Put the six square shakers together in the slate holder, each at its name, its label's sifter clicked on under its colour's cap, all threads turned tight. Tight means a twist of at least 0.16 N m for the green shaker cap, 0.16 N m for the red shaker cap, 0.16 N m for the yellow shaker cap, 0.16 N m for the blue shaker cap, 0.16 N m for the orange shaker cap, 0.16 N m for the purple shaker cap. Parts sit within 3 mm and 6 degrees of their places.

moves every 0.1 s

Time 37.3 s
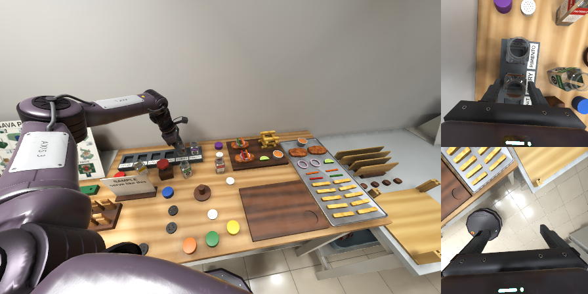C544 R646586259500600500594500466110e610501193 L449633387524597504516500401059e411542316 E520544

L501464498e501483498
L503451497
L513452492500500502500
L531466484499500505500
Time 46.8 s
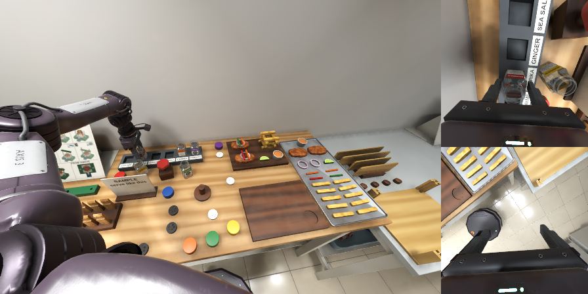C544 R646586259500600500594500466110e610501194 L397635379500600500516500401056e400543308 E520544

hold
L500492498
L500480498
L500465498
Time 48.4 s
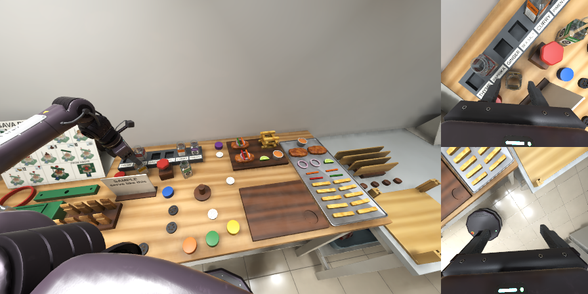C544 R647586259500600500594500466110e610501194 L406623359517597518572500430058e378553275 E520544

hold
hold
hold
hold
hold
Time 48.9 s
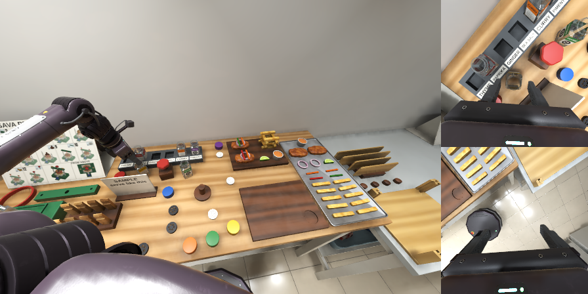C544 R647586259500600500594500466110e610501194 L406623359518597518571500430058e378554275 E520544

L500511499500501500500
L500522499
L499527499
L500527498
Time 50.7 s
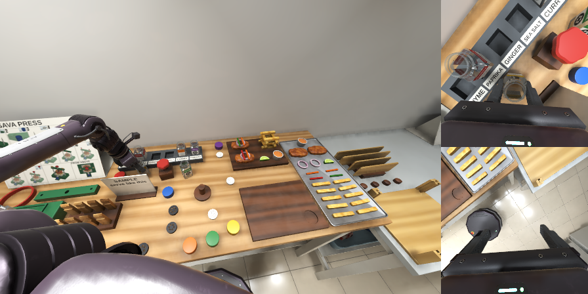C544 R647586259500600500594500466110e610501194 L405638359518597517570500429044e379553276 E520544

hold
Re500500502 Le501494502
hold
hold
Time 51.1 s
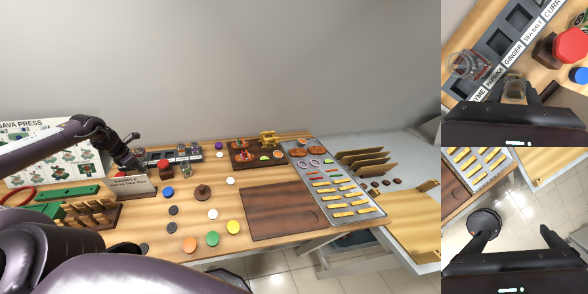C544 R647586259500600500594500466110e610501194 L405638359518597517570500429044e379551277 E520544

Re501501502 Le501495502
hold
hold
Re501500503 Le501495502
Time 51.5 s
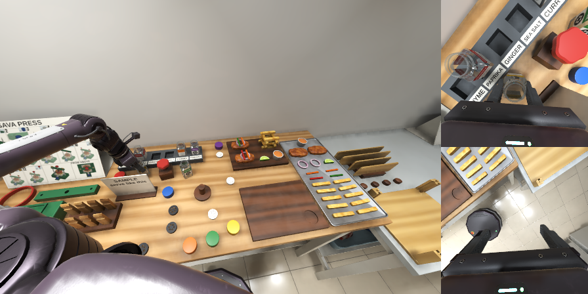C544 R647586259500600500594500466110e610501194 L406638359518597517570500429044e379550277 E520544

hold
hold
Re501500503 Le501496502
hold
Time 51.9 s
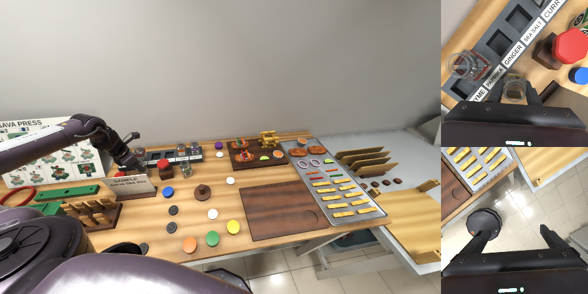C544 R647586259500600500594500466110e610501194 L406637359518597517570500429044e379548277 E520544

hold
Le500496501
hold
hold
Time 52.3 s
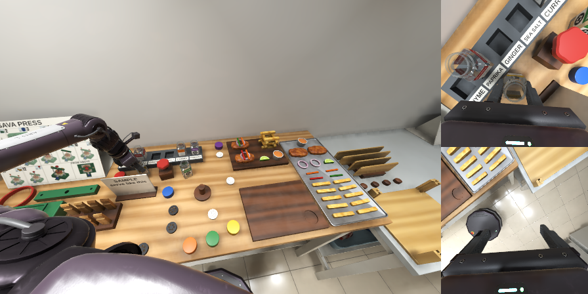C544 R647586259500600500594500466110e610501194 L405638359518597517570500429044e379546278 E520544

Re501500503 Le501496503
hold
Le502495502
hold
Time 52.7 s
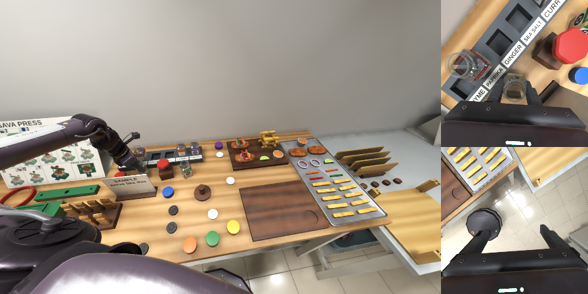C544 R647586259500600500594500466110e610501194 L406638359518597517570500429044e379544278 E520544

Le501493502
hold
Le502492503
Le502491503
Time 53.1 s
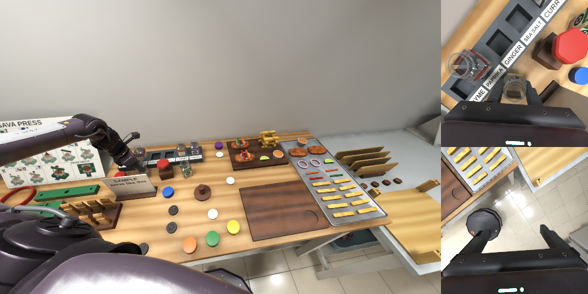C544 R647585259500600500594500466110e610501194 L406637359518597517570500429044e380540279 E520544

L500500498e502490503
Le503488504
Le505486506
Le506484506
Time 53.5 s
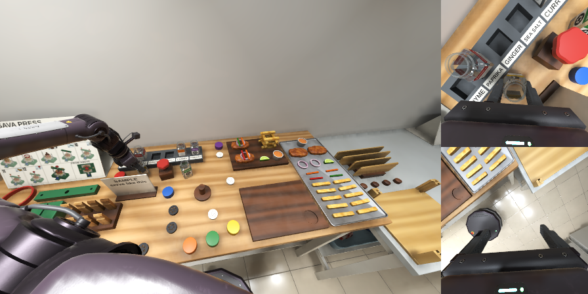C544 R647586259500600500594500466110e610501194 L405638359518597517570500429044e382535281 E520544

Le507483507
L500498499e508482507
L499486499e508479503
L500471499e506477495
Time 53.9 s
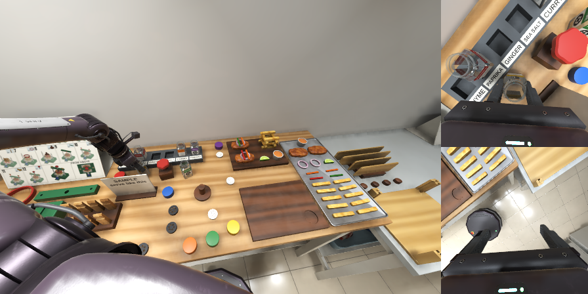C544 R647586259500600500594500466110e610501194 L405636359518597517570500429044e385526283 E520544

L501454499e506472489
L501444502500502500500e509470489
L506446516500513500500e516475507
L513456532500525500500e529478530
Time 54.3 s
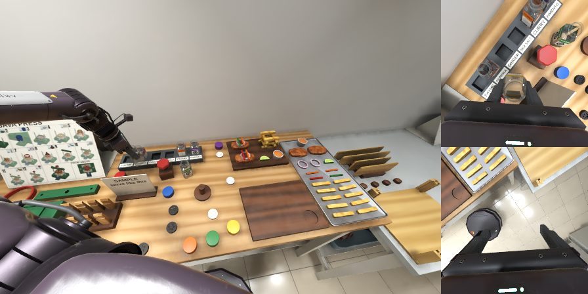C544 R647586259500600500594500466110e610501195 L407614363519597516564500423044e390514281 E520544

L518470543500531500500e540482545
L519481546500532500500
L515506534500527500500
L509536517500519500500
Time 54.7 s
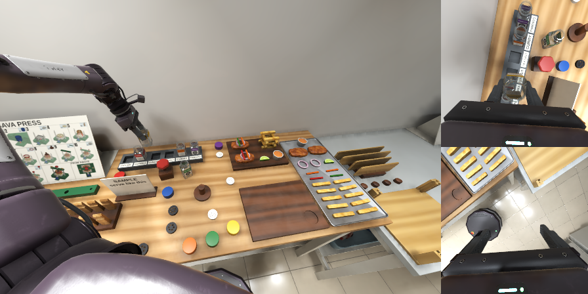C544 R646586259500600500594500466110e610501194 L414607380524597505524499403044e406510300 E520544

L502547505501509500500
L498542499
L497531497501500500500
L498521497
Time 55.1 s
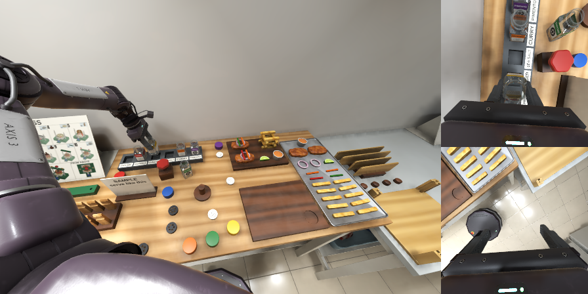C544 R646585258500600500594500466110e610501194 L415625382524597503515500401044e408520307 E520544

L500511499
hold
hold
hold
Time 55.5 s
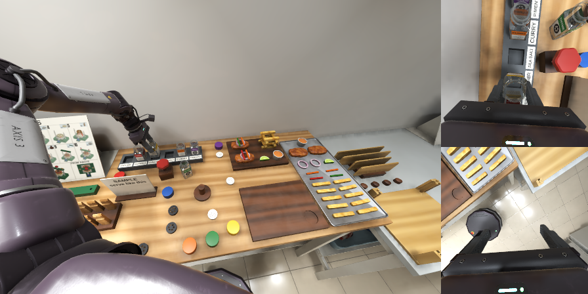C544 R646586259500600500594500466110e610501194 L415628382524597504515500401044e407522308 E520544

hold
hold
hold
L500502498
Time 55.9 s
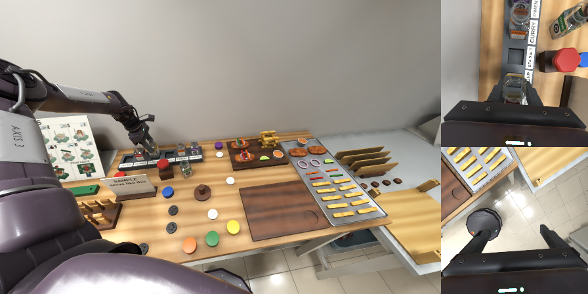C544 R646586259500600500594500466110e610501194 L415628382524597504515500401044e407522308 E520544

L500505498
L500508498
L500510499
L500510499
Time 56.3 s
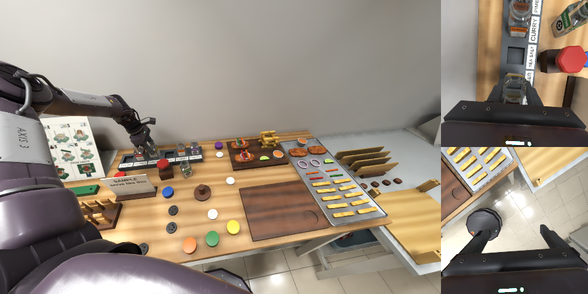C544 R646586259500600500594500466110e610501194 L415632382524597503515500401044e407524309 E520544

L500509499
L500507499
L500505499
hold
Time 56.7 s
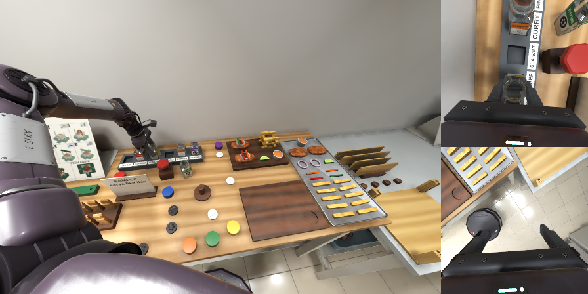C544 R646586259500600500594500466110e610501194 L415635382524597503515500401044e408526310 E520544

hold
hold
hold
L500501499500500500511
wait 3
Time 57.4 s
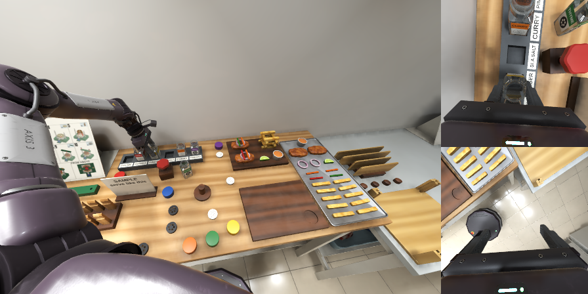C544 R646586259500600500594500466110e610501194 L415635382524597504515500401044e408526310 E520544

hold
hold
L500490498
L500476498
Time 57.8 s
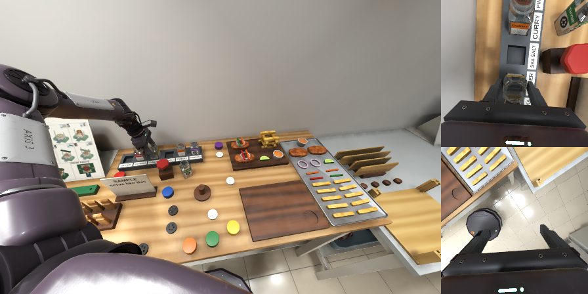C544 R646586259500600500594500466110e610501193 L415634382524597504515500401055e407525309 E520544

L500460498
L500445498
L506446488500498500500
L515461471500494500500
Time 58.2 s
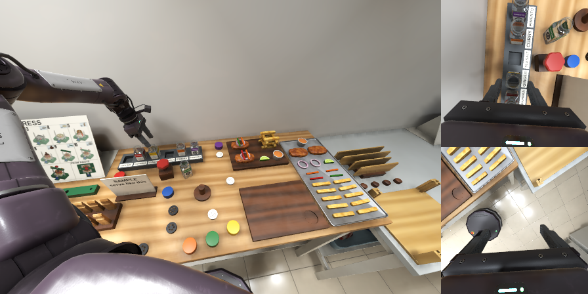C544 R646586259500600500594500466110e610501194 L416614380524597505517500401055e406514302 E520544

L522482456499490501500e482479465
L526502448499488501500e480489467
L528514446499488501500
L529518446499487501500
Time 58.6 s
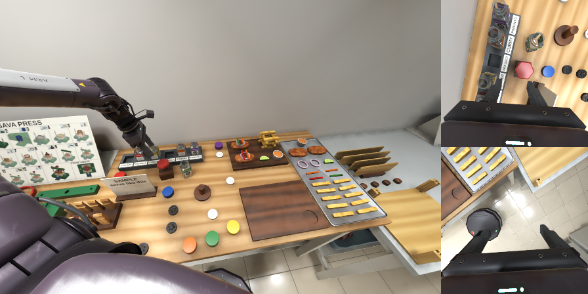C544 R646586259500600500594500466110e610501194 L427612360522597508533500406055e397508287 E520544

L529518446499487502500
L529517445499487502500e489504482
L529517445499487501500e493502487
L529517445499487501500e494504493
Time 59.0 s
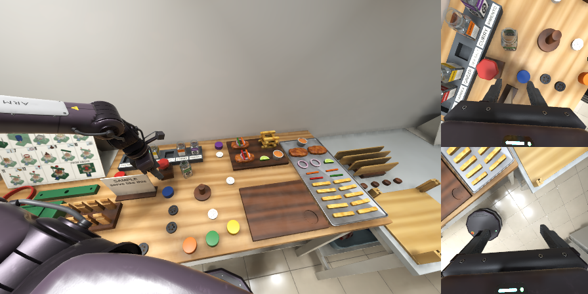C544 R647586259500600500594500466110e610501194 L440620336517598511552501414055e391510278 E520544

L527520447498487501500e495509502
L525526451498488500500e495517512
L519531462499491500500e495527520
L511534477499493500500e493536522
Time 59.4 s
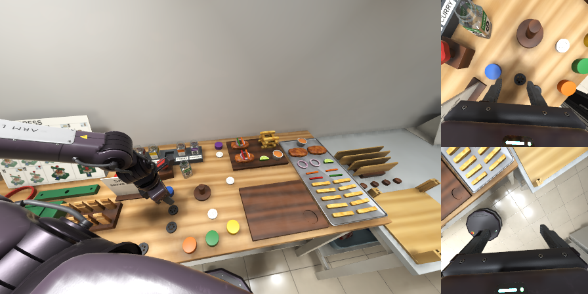C544 R646586259500600500594500466110e610501195 L451631316514598512566500425055e388517282 E520544

L505531488499495500500e494536518
L501522495e495528510
L500512498e496517504
L499504499501500500500
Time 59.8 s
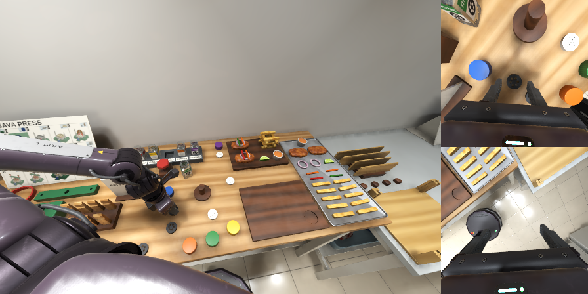C544 R647586259500600500594500466110e610501194 L453642313513598512569500428055e386529286 E520544

hold
hold
hold
L499500499
L499500499
